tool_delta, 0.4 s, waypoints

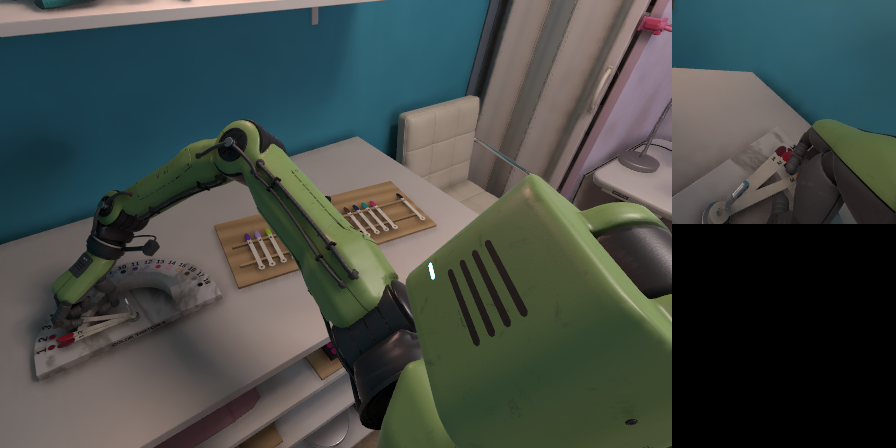R -438 632 452, -9 99 -10, -62 -14 -77, 16, tips 17 25 107, 17 69 108, 6 44 74, -10 40 66. Base. Camera 659, 3 64 77, 100 -4 0

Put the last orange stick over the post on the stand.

R500503475499504494501i500501500m500500500r500500499 B500500500
